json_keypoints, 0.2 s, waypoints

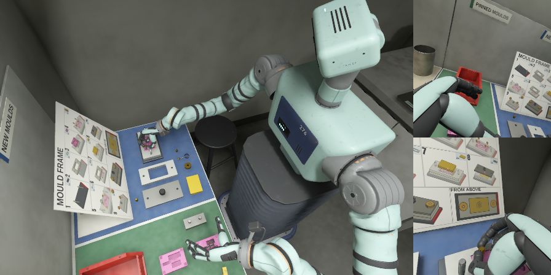R 547 -288 842, 43 40 -81, 71 -71 2, 1, tips 14 28 90, 16 45 92, 6 37 56. L 439 166 1028, 21 -87 -44, -94 -30 15, 81, tips 13 10 103, 18 -89 104, 3 -89 105. Base. Camera 512 307 1682, -23 -54 -81, -94 34 4
{"right": {"points": [495.6, -336.9, 939.3, 540.1, -281.2, 842.2, 554.6, -295.8, 842.7], "thumb": [14.5, 27.7, 90.4], "index": [16.2, 45.2, 92.2], "middle": [5.5, 36.5, 56.4]}, "left": {"points": [414.1, 270.2, 1081.5, 391.5, 150.5, 1036.0, 486.2, 180.7, 1020.6], "thumb": [12.7, 10.3, 103.3], "index": [17.8, -89.0, 104.3], "middle": [3.4, -89.5, 105.3]}, "base": [0.0, 0.0, 0.000]}

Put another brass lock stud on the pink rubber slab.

{"right": {"points": [496.6, -334.5, 929.7, 541.7, -279.3, 832.7, 555.8, -293.4, 833.3], "thumb": [15.5, 30.7, 89.6], "index": [16.6, 42.1, 90.7], "middle": [5.5, 36.5, 57.0]}, "left": {"points": [414.0, 269.8, 1081.5, 391.3, 150.0, 1036.1, 486.0, 180.2, 1020.7]}, "base": [0.1, 0.1, 0.000]}
